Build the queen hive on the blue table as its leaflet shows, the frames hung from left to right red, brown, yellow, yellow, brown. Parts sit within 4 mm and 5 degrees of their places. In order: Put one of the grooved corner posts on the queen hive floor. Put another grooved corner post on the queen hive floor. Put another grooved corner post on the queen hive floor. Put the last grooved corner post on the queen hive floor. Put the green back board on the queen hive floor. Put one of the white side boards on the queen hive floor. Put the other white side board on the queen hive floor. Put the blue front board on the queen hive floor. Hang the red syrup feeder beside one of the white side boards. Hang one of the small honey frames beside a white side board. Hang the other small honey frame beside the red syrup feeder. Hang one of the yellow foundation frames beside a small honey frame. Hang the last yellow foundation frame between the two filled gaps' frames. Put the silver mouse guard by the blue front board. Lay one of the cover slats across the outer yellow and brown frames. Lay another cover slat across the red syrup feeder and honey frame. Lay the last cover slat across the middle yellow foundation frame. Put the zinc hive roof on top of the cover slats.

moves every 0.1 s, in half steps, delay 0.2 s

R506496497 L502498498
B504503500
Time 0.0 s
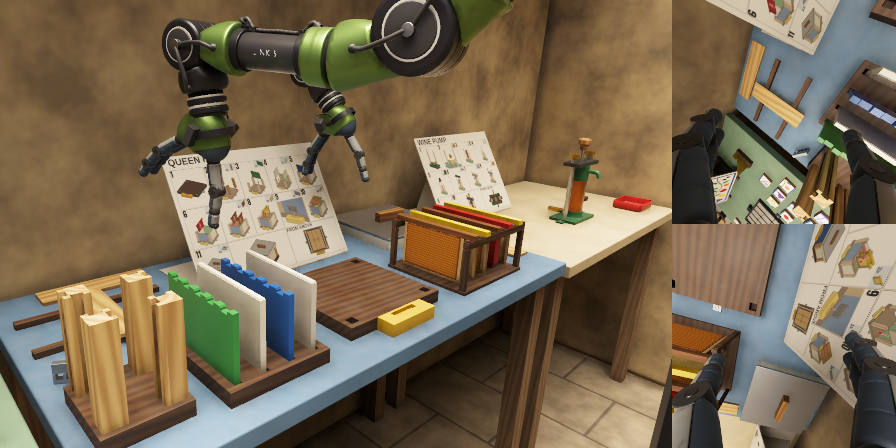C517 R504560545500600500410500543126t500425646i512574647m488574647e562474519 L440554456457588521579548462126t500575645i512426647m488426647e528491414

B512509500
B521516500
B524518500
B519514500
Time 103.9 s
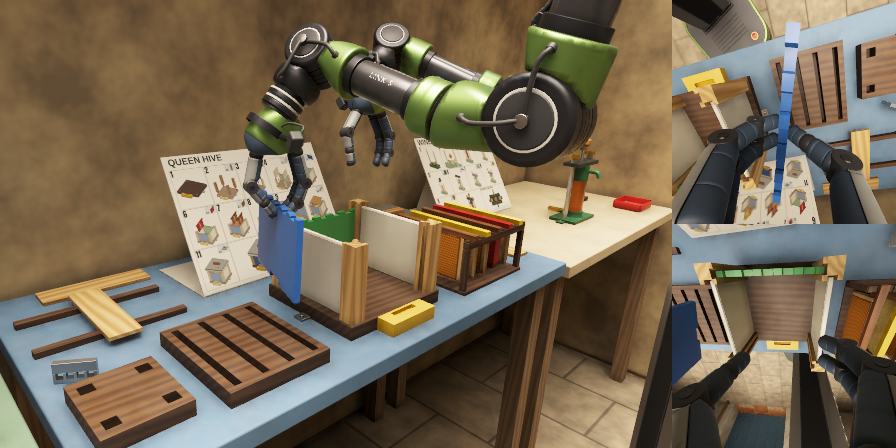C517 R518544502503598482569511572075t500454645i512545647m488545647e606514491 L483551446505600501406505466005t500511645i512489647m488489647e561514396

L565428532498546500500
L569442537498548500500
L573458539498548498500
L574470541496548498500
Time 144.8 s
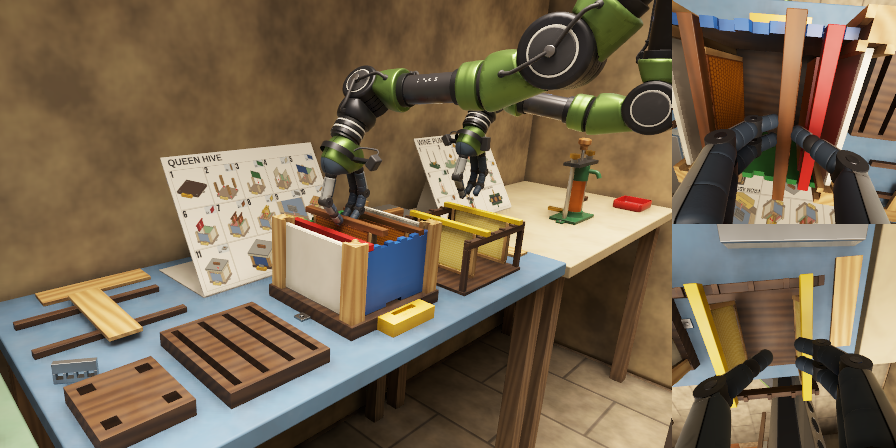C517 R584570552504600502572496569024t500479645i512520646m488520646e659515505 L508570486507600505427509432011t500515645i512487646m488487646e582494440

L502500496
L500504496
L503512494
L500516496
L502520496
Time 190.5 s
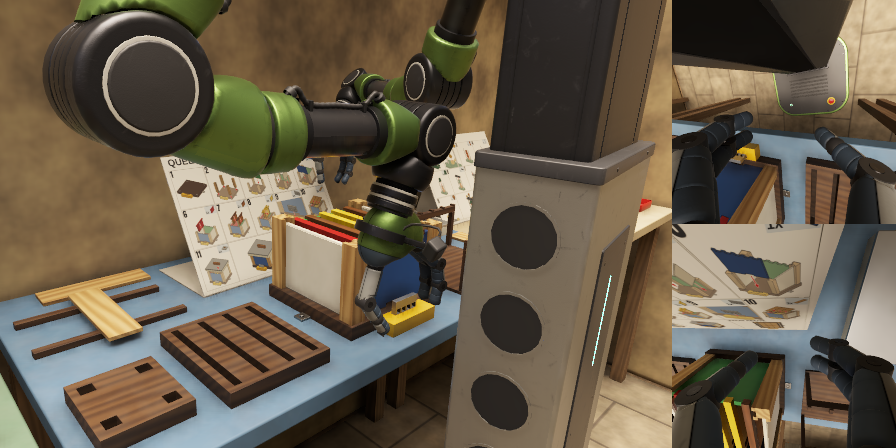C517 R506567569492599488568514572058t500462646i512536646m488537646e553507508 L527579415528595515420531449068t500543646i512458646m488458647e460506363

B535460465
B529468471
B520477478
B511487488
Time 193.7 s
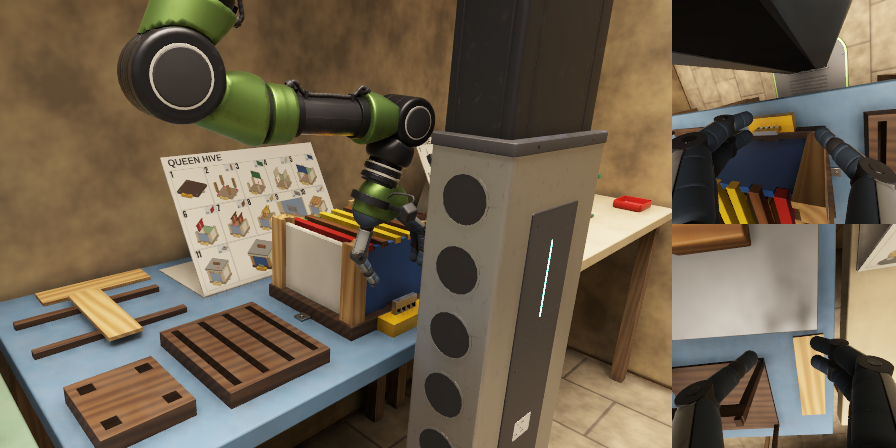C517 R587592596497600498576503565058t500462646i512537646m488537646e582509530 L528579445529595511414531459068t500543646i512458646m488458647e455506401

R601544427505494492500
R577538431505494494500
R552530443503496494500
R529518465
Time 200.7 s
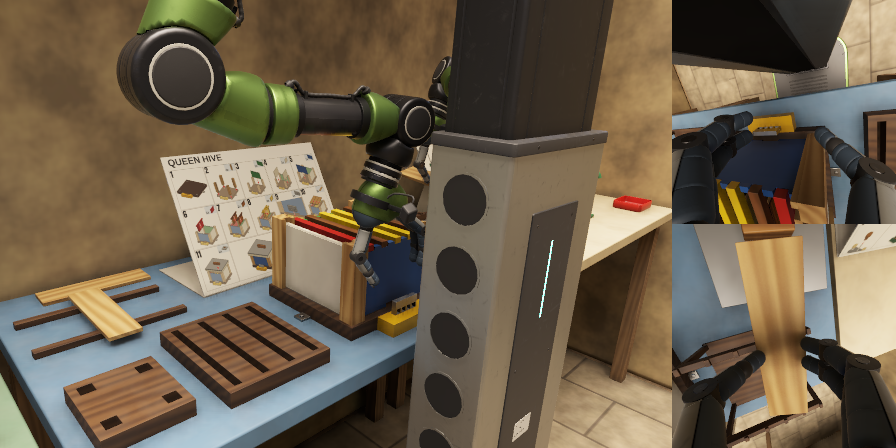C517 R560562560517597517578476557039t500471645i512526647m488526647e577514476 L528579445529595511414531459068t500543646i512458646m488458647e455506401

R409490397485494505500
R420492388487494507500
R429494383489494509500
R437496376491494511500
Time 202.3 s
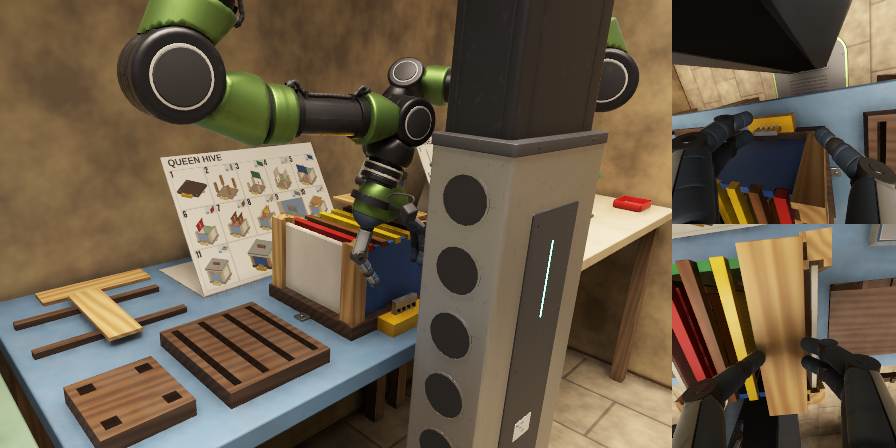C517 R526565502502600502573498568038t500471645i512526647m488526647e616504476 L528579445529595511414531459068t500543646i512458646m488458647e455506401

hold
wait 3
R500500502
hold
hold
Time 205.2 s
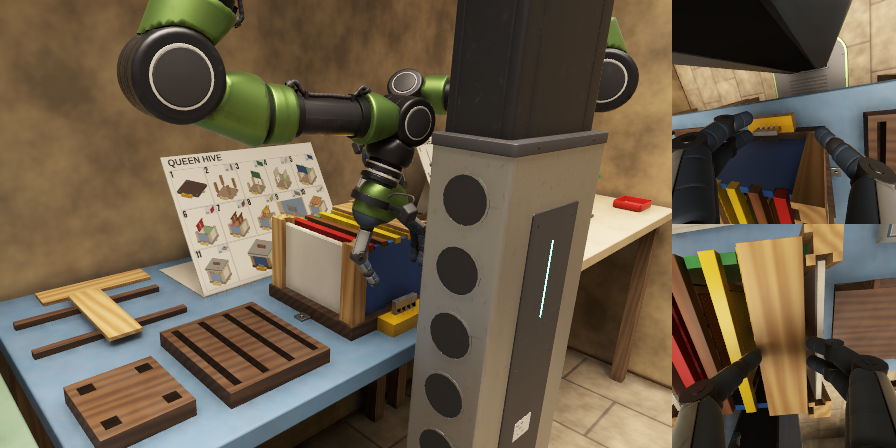C517 R526570502501600502573498568050t500466645i512533646m488533646e615504476 L528579445529595511414531459068t500543646i512458646m488458647e455506401

R500466500t500501500 L487488505500488500500
R501450506t500492500i500509500m500509500 L475476506500478498500i500504500
R504444516t500483499i500518500m500518500 L463464509498466498500t500497499i500503499m500503499
R508456541498500502500t500476500i500525500m500525500 L455458510498458498500t500499500i500501500
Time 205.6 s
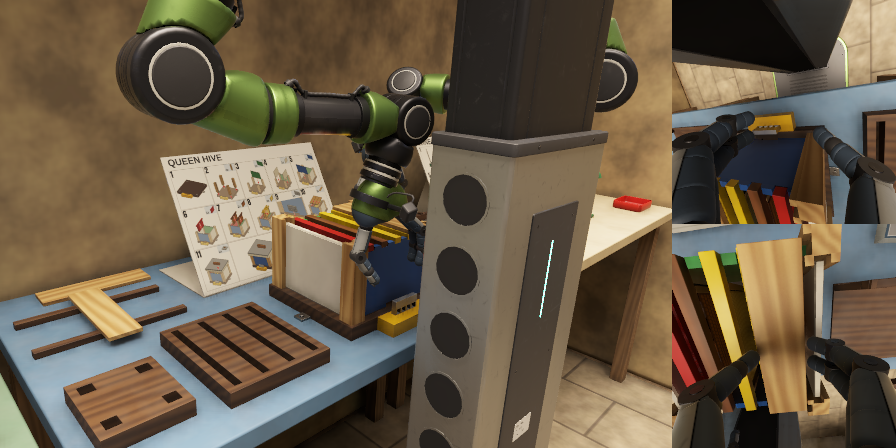C517 R526565502502600502573497568054t500464646i512534646m488534646e615504476 L527577445529595513417531454060t500539646i512462647m488462647e455505399

R513476574t500474500i500525500m500525500 L449456509498452498500m500501500
R520496602496502502500i500519500m500519500 L447458511500450498500
R525508619496502502500 L445464513500450498500
R525512613 L445470513500450498500
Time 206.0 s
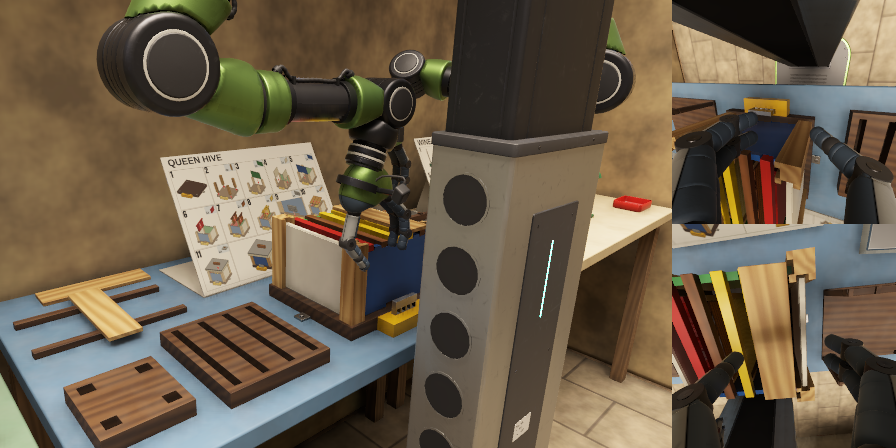C517 R528560510501600501573499568104t500438646i512559647m488560647e606506468 L520571447527595518429532437057t500538646i512463647m488463646e455501388

R523510593498500502500 L447476513498450498500
R518508564 L447484511498450500500
L449490513498450500500
L449498511498450502500
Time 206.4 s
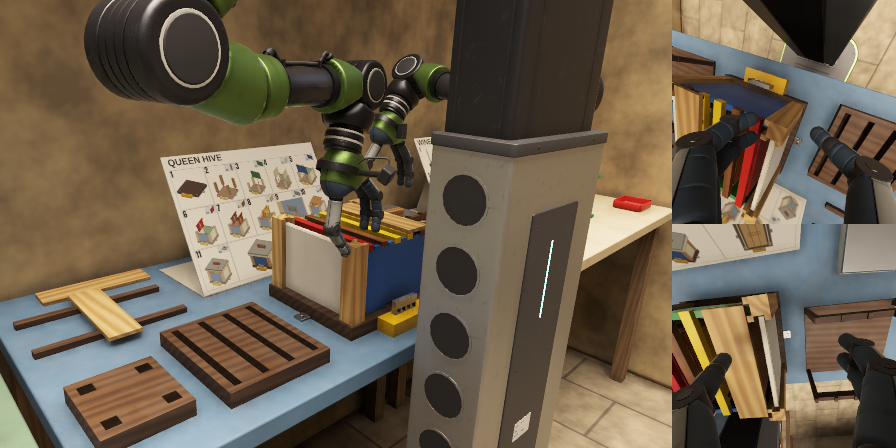C517 R531562527499600498574502568118t500432646i512567647m488567647e591510468 L510566449522594525451532419058t500538646i512463647m488463647e464498375

L449504511498450502500
L447508511498450502500
L447512513498450502500
L447514513498450502500
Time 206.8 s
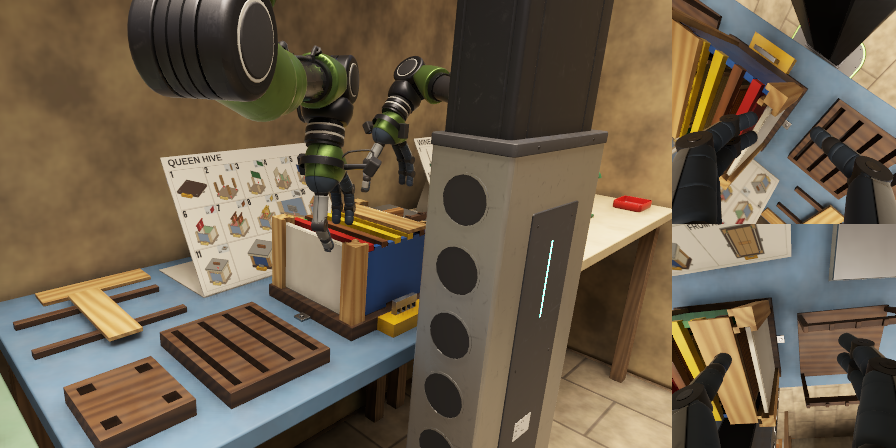C517 R532562530499600498574501568118t500432646i512567647m488567647e590510469 L501566451514595528476531408058t500538646i512463647m488463647e480497368

L447518513498450502500
L445520513498450502500
L445522513498450500500
L445524513498450500500
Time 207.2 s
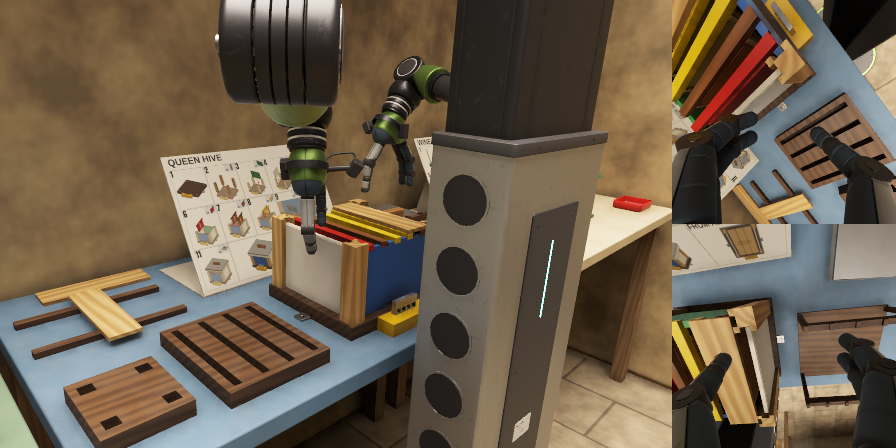C517 R532562530500600499574501568118t500432646i512567647m488567647e590510469 L492568453505595530503530405058t500538646i512463647m488463647e497498369

L443524511496450500500
L443524511496452500500
L447522509498458500500
L457518508498466500500
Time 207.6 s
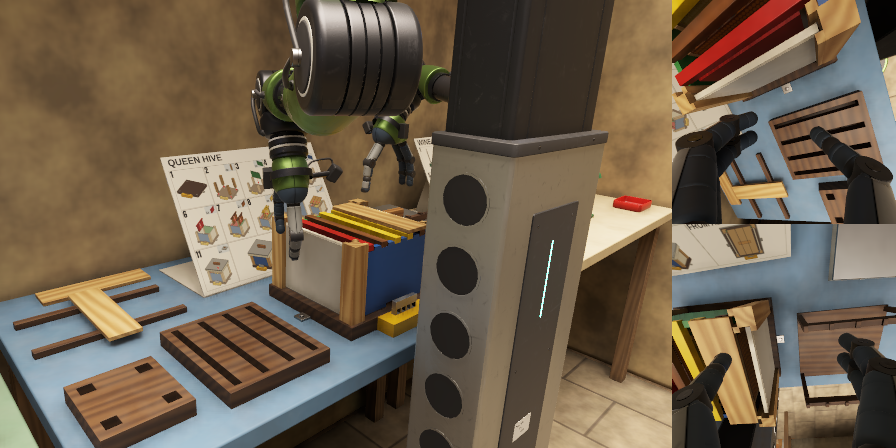C517 R532562530500600499574501568118t500432646i512567647m488567647e590510469 L482572455497596528531528409058t500538646i512463647m488463647e510501377

L467512505500474500500
L480508504500482500500
L490504501
hold
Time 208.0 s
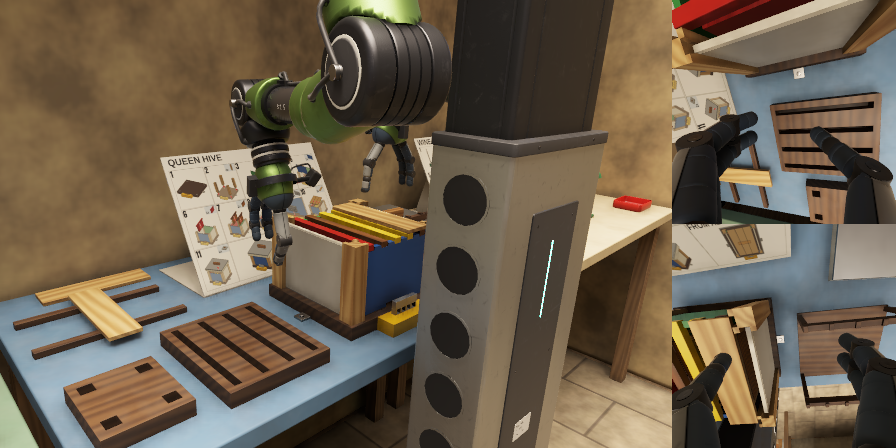C517 R532562530500600499574501568118t500432646i512567647m488567647e590510469 L475575457492596527548527417058t500538646i512463647m488463647e515504383

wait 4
L500500502
hold
hold
hold
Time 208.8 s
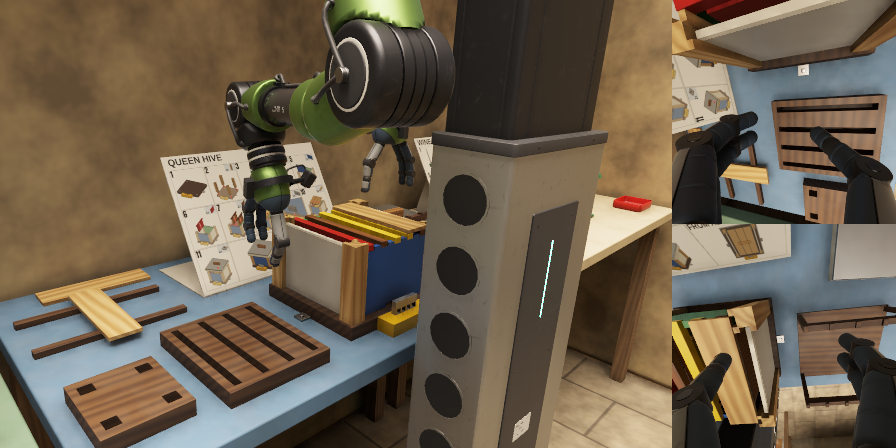C517 R532562530500600499574501568118t500432646i512567647m488567647e590510469 L474575457491596526550527418058t500538646i512463647m488463647e515504384

L496502502500496500500
L488506503498490500500
L473510506498480500500
L463514507498470500500
L449520507500462498500
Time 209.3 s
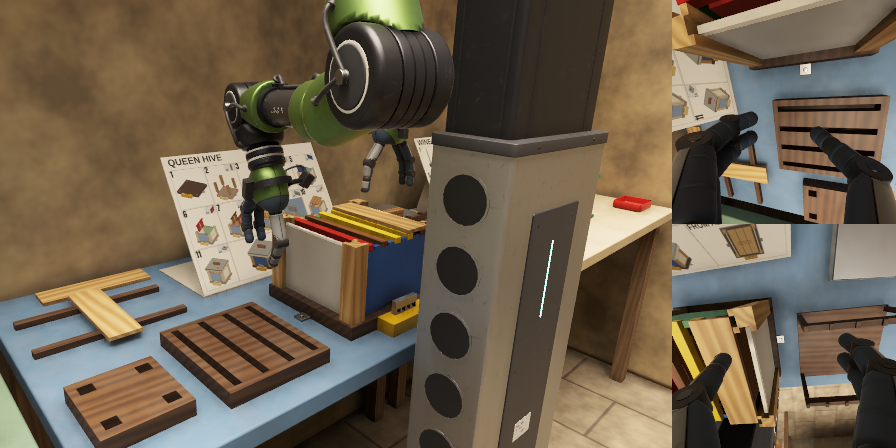C517 R532562530500600499574501568118t500432646i512567647m488567647e590510469 L472576457490596525554527420058t500538646i512463647m488463647e515505386

L441524508500456498500
L433526508500452496500
L431526508498450496500
L427524507498450496500
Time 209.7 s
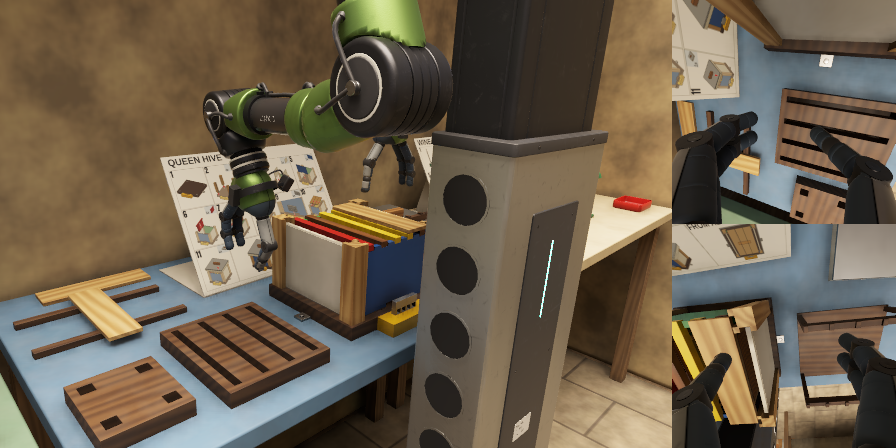C517 R532562530500600499574501568118t500432646i512567647m488567647e590510469 L462581459485596522574525438058t500538646i512463647m488463647e516508396

L427524507498450496500
L425524507498450496500
L425524505499450494500
L423522505499452494500
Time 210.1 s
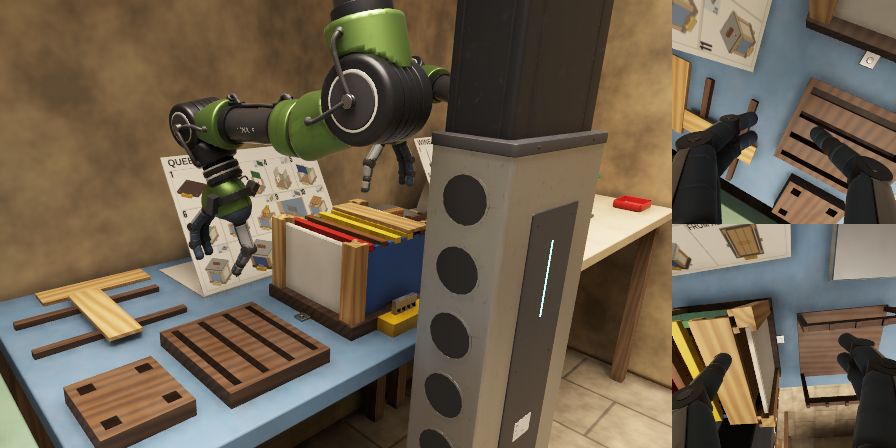C517 R532562530500600499574501568118t500432646i512567647m488567647e590510469 L451584460483597517588523459058t500538646i512463647m488463647e513512407

L421520505499452492500
L421520505499452492500
L421520505499450492500
L421520503499450492500
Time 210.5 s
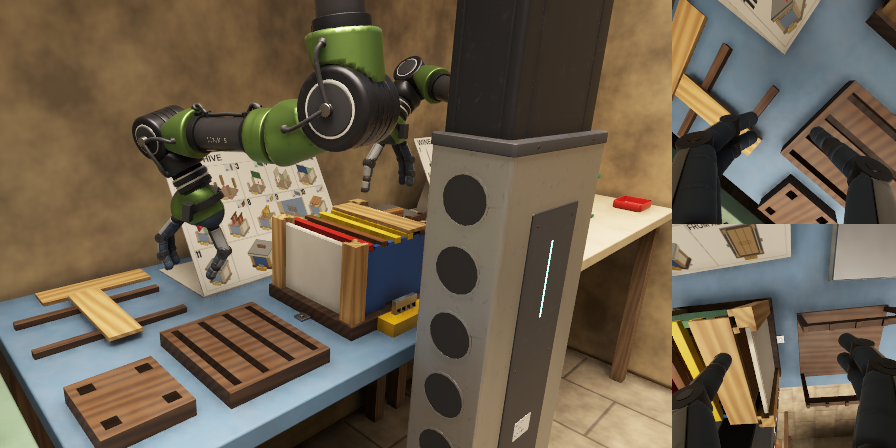C517 R532562530500600498574501568118t500432646i512567647m488567647e590510469 L438588461483598511597518485058t500538646i512463647m488463647e504514416

L422518501499450492500
L422518501499452490500
L422518501499452490500
L424518501499452490500
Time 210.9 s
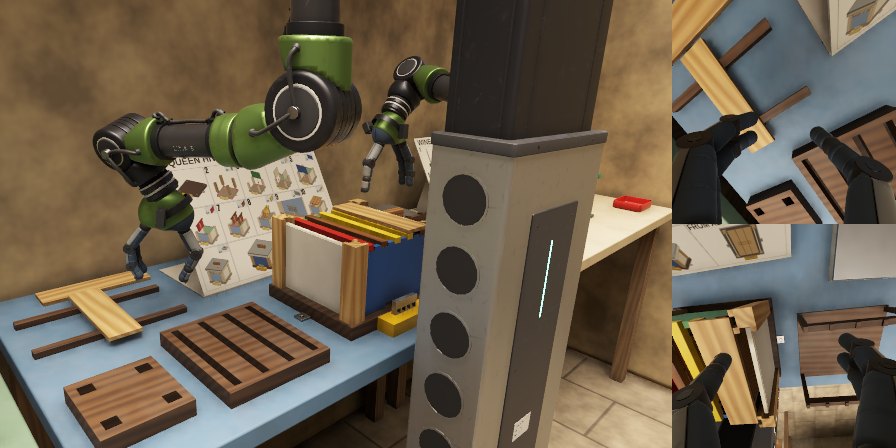C517 R532562530500600498574501568118t500432646i512567647m488567647e590510469 L424592461486599506598513514058t500538646i512463647m488463647e492516422

L426518499497450490500
L430518499497452490500
L434518500499452490500
L438518500499452492500
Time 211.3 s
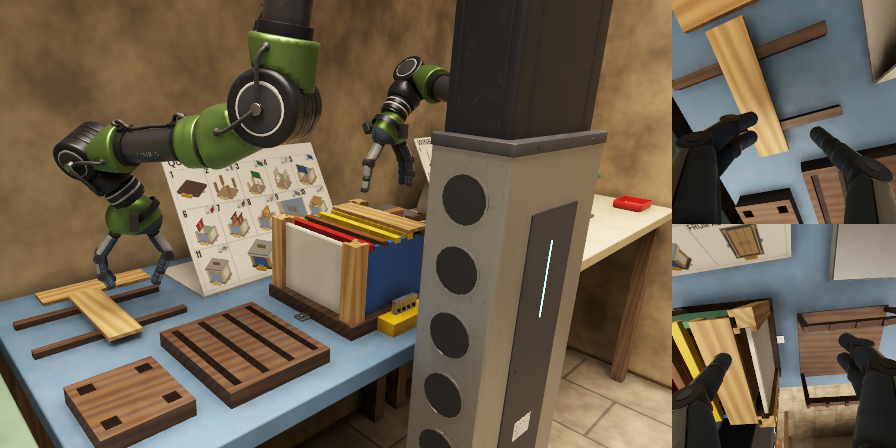C517 R532562530500600498574501568118t500432646i512567647m488567647e590510469 L412595461492600501591507540058t500538646i512463647m488463647e479515427

L444516501499454492500
L456512500499462492500
L468508499501472494500
hold
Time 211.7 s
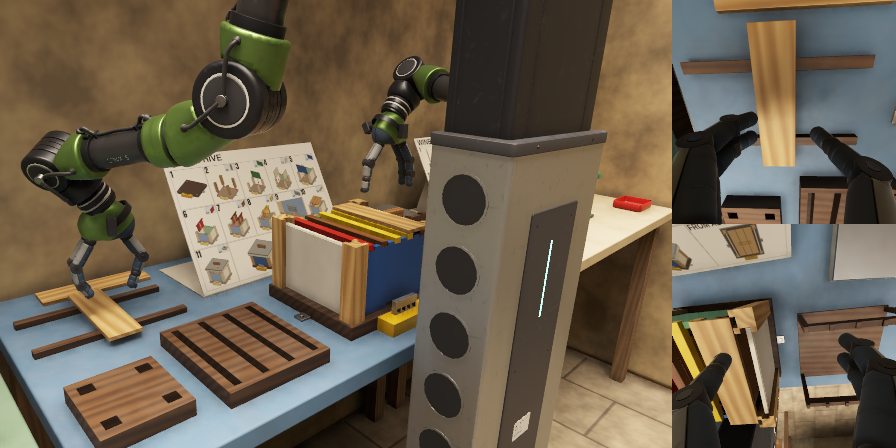C517 R532562530500600498574501568118t500432646i512567647m488567647e590510469 L402598462497600498578503563058t500538646i512463647m488463647e468513429

L494500497
hold
hold
hold
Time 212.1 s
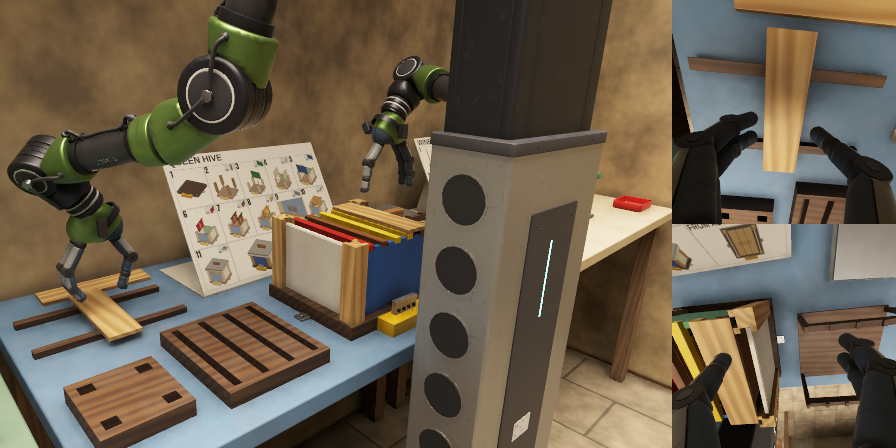C517 R532562530500600498574501568118t500432646i512567647m488567647e590510469 L400599461499600499573502568058t500538646i512463647m488463647e465512430

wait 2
L500516500
L500534500
L500546500
L502544500500498502500
L500528500
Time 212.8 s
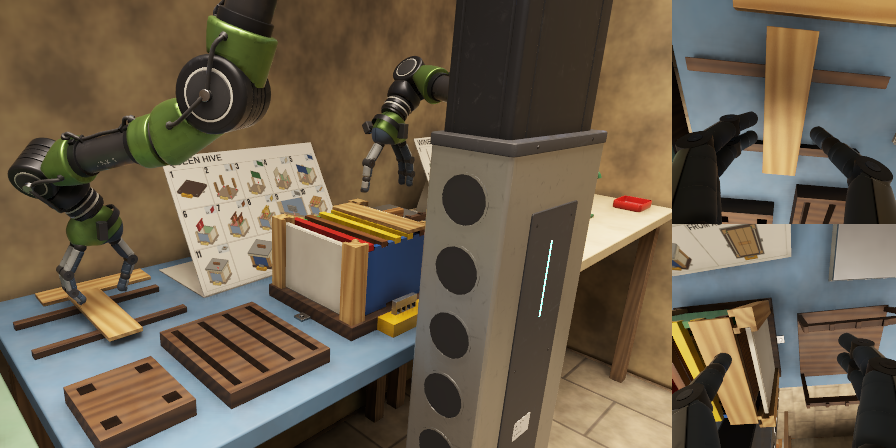C517 R532562530500600498574501568118t500432646i512567647m488567647e590510469 L399602462499600499573502568058t500538646i512463647m488463647e463511430

L502514500
hold
Lt500496500i500504500m500504500
Lt500495500i500505500m500505500
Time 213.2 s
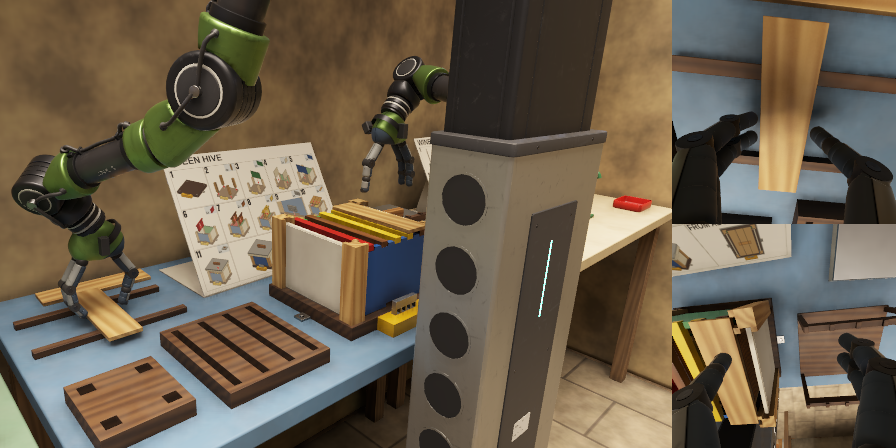C517 R532562530500600498574501568118t500432646i512567647m488567647e590510469 L399607462498600499573502569058t500538646i512463647m488463647e461511431

Lt500495500i500506500m500505500
Lt500495500i500506500m500505500
Lt500495500i500506500m500505500
Lt500499500i500506500m500506500
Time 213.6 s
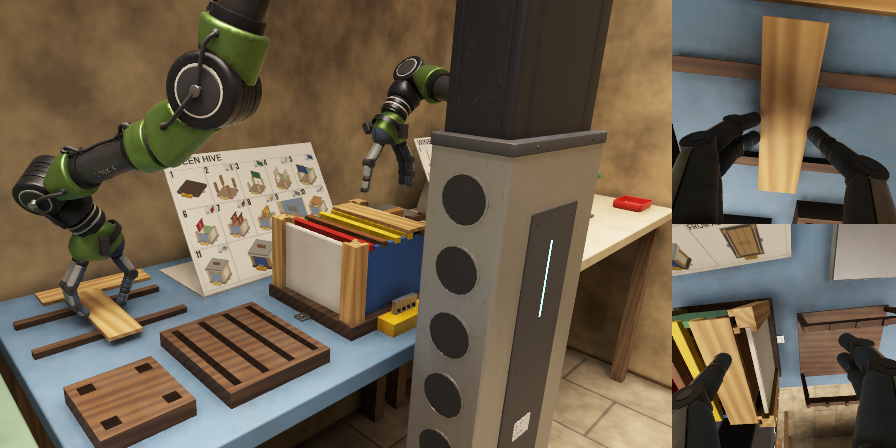C517 R532562530500600498574501568118t500432646i512567647m488567647e590510469 L399607462498600499573502569049t500533646i512468647m488468647e461511431

Li500506500m500506500
Li500501500m500506500
Lt500495499i500504499m500503499
Lt500490498i500506498m500505498
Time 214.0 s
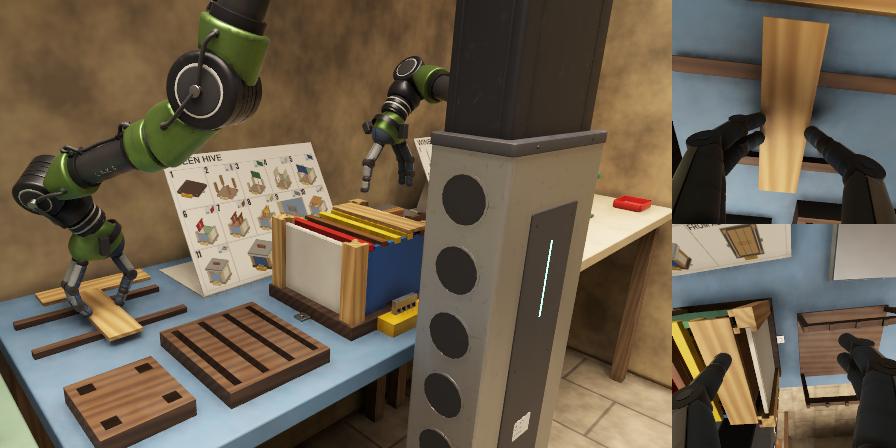C517 R532562530500600498574501568118t500432646i512567647m488567647e590510469 L399607462498600499573502569042t500532646i512473647m488473647e461511431

Lt500486496i500509497m500508497
hold
Lt500490498
Lt500490498
hold
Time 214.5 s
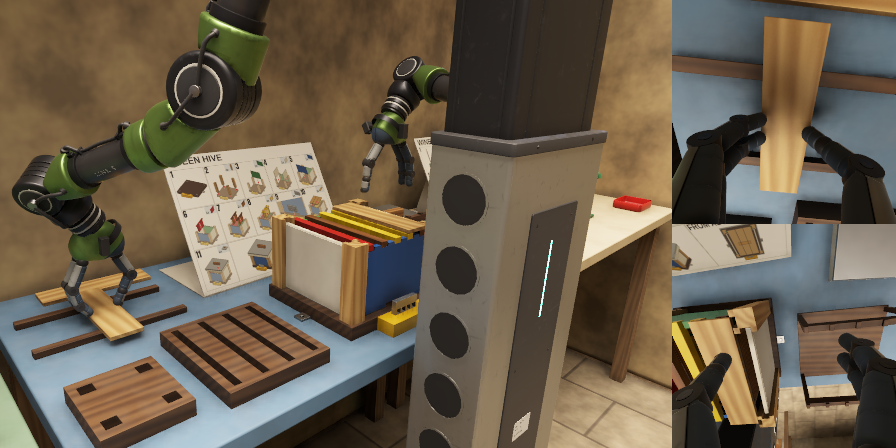C517 R532562530500600498574501568118t500432646i512567647m488567647e590510469 L399607462498600499573502569039t500528645i512473647m488473647e461511431

L502500498
L502496498
L502482498
L502464500
L500450500
L502450500
L502464500
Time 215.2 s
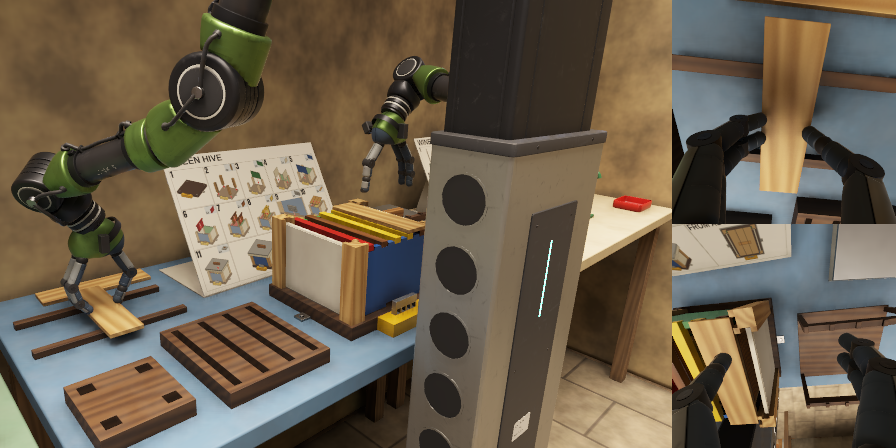C517 R532562530500600498574501568118t500432646i512567647m488567647e590510469 L399604462498600499573502569039t500528645i512473647m488473646e464511430

hold
hold
hold
L500498498
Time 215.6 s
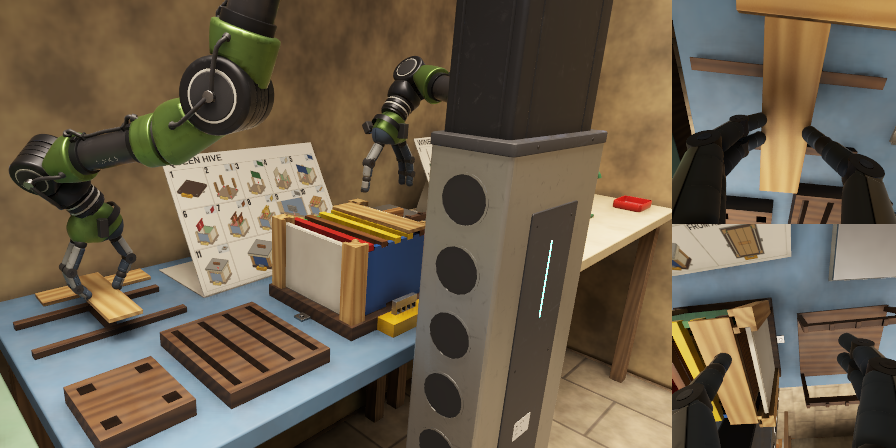C517 R532562530500600498574501568118t500432646i512567647m488567647e590510469 L399598462498600499573502569039t500529645i512473647m488473646e466512430

hold
hold
hold
hold
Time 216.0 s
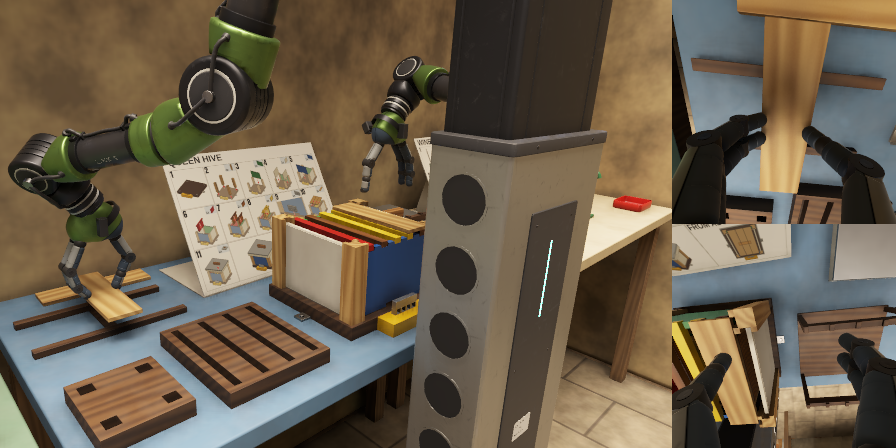C517 R532562530500600498574501568118t500432646i512567647m488567647e590510469 L399598462498600499573502569039t500529645i512473647m488473646e466512430

L502496498
hold
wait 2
L522486504
L543472508
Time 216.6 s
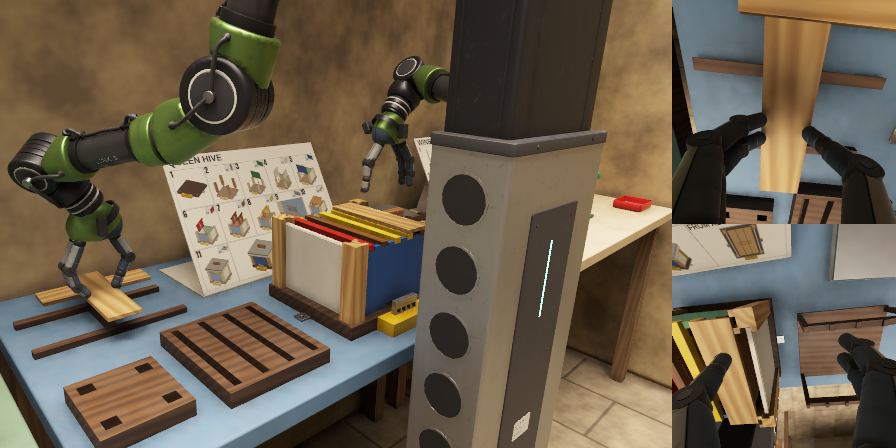C517 R532562530500600498574501568118t500432646i512567647m488567647e590510469 L399598461498600499573502569039t500529645i512473647m488473646e466512430

L575452515
L599440519
L616432525
L626432526
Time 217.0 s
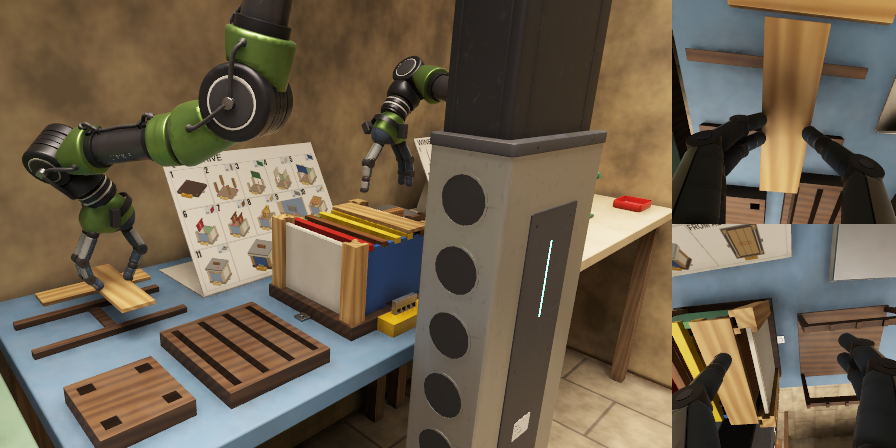C517 R532562530500600498574501568118t500432646i512567647m488567647e590510469 L409592464498600499573503569039t500529645i512473647m488473646e477515427

L630434526500500500500
L630436526
L630436524
L630438526
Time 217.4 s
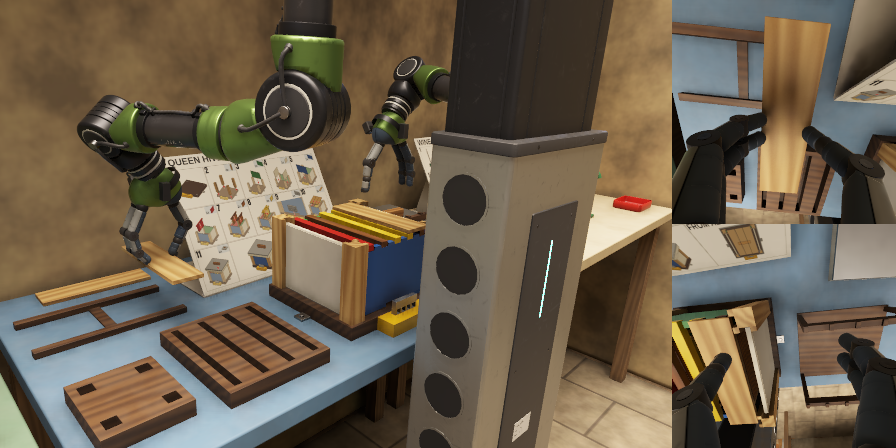C517 R532562530500600498574501568118t500432646i512567647m488567647e590510469 L430581468497600498573503569039t500529645i512473647m488473646e496515421

L630440524
L632442525
L632442525
L634444525
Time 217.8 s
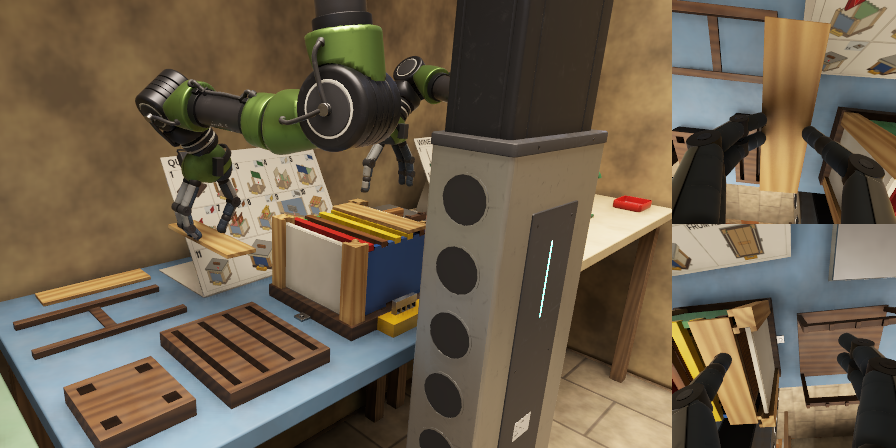C517 R532562530500600498574501568118t500432646i512567647m488567647e590510469 L452571473497600498573504569038t500529645i512473647m488473646e509513409

L634450525
L636458525
L638470525502502498500
L640482525
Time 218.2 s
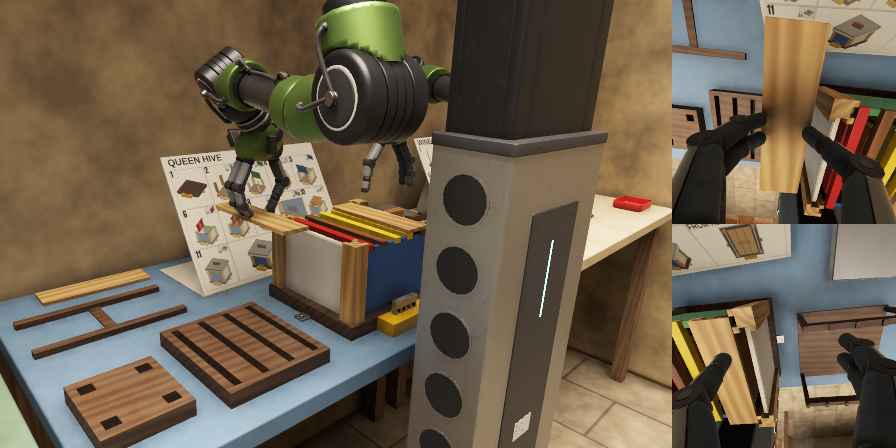C517 R532562530500600498574501568118t500432646i512567647m488567647e590510469 L474562477497600498573504569038t500529645i512473647m488473646e510509394

L634496523502502496500
L621506519504500496500
L589524512
L556534507
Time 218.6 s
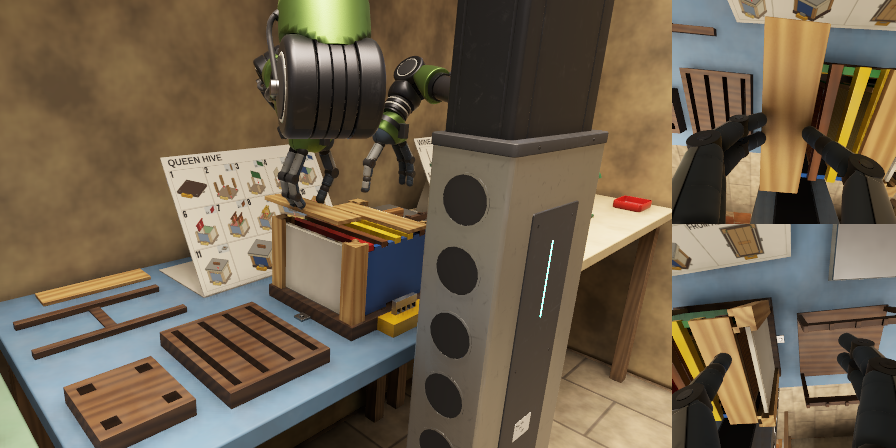C517 R532562530500600499574501568118t500432646i512567647m488567647e590510469 L496560481497600499573503568038t500529645i512473647m488473646e496507384

L526530504
hold
L504506502
L502502500500500498500
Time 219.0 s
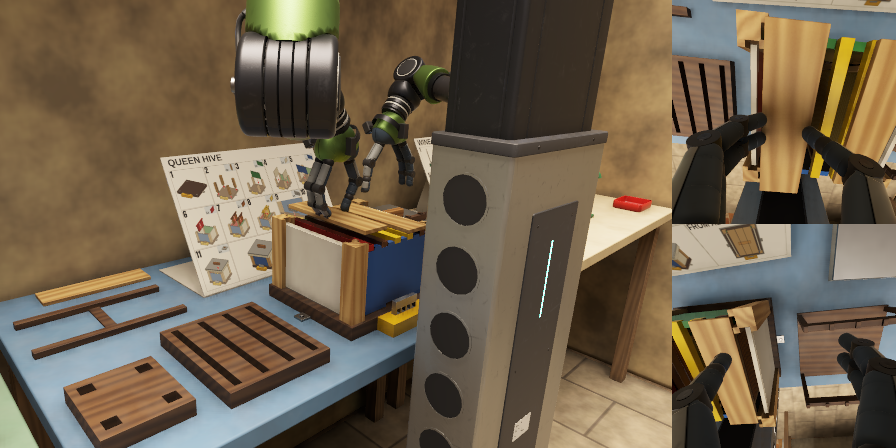C517 R532562530500600498574501568118t500432646i512567647m488567647e590510469 L503565482498600500573502568038t500529645i512473647m488473646e490507384

hold
hold
hold
hold
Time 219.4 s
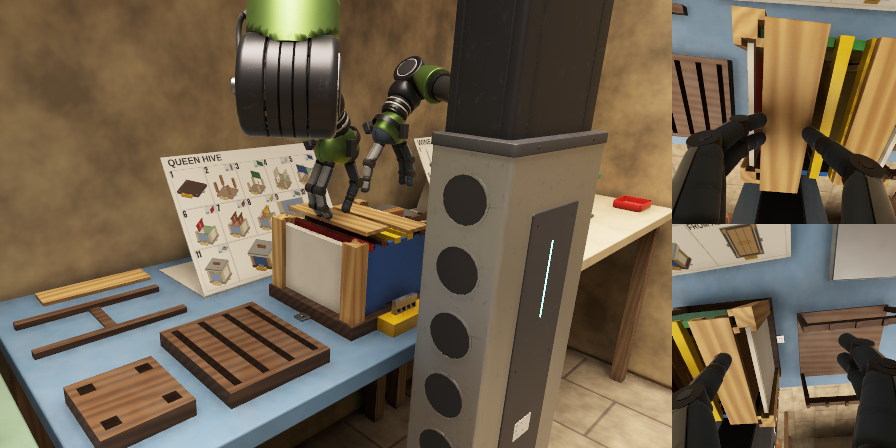C517 R532562530500600498574501568118t500432646i512567647m488567647e590510469 L503565482499600500573501568038t500529645i512473647m488473646e490507384

hold
L500500500
hold
L500500502
hold
L500500500
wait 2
L498504498
L498508498
L498514498
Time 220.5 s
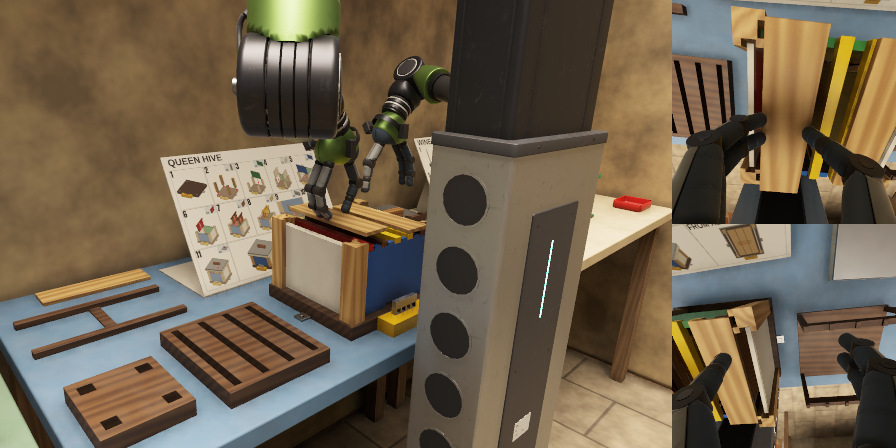C517 R532562530500600498574501568118t500432646i512567647m488567647e590510469 L503565482499600500573501568038t500529645i512473647m488473646e491507384

L500518498
L500520498
L500518498
L500514500
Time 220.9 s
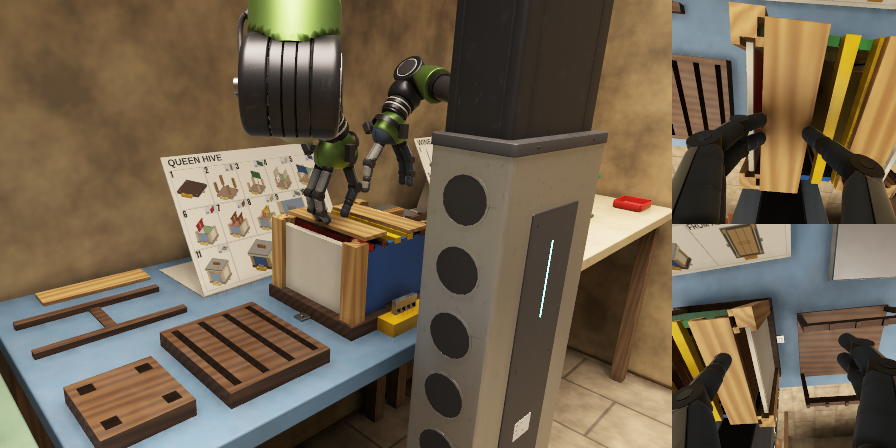C517 R532562530500600498574501568118t500432646i512567647m488567647e590510469 L503568481499600500573501568038t500529645i512473647m488473646e491507384

hold
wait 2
Lt500491497i500507498m500507498
Lt500497499i500502499m500502499
Lt500503500i500496500m500496500
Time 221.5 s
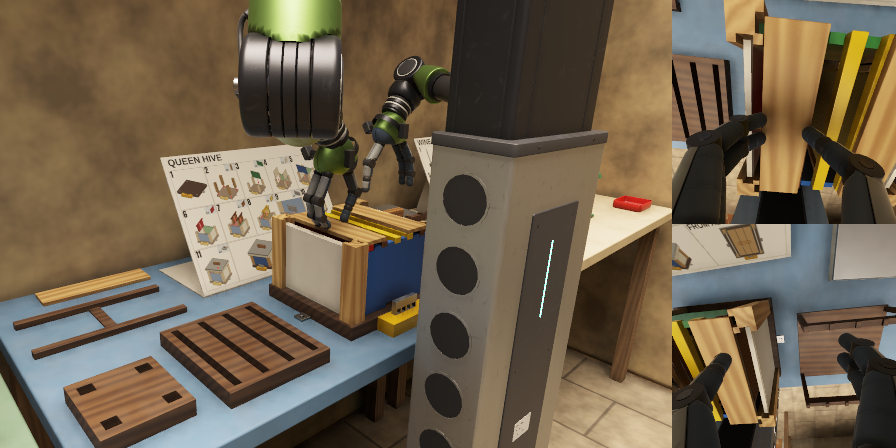C517 R532562530500600499574501568118t500432646i512567647m488567647e590510469 L503570482499600500573501568039t500529645i512473646m488473646e491507384

Lt500506501i500494500m500494500
Lt500507501i500493501m500493501
Lt500506501i500496500m500496500
Lt500505500
Lt500503500
L500488500t500499500
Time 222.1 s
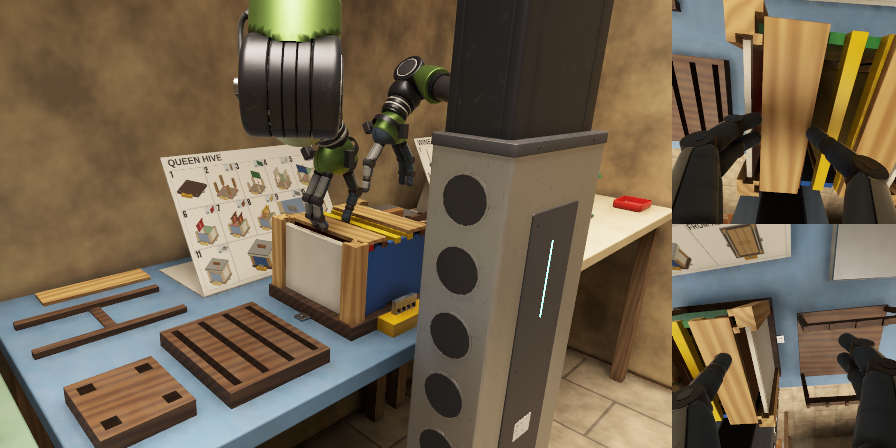C517 R532562530500600498574501568118t500432646i512567647m488567647e590510469 L503570482499600500573501568051t500535646i512467647m488467647e491507384

L500466500
L494448499500496502500t500508500i500490500m500490500
L480440498498490502500t500517500i500482500m500482500
L458450494496480502500t500525500i500475500m500475500
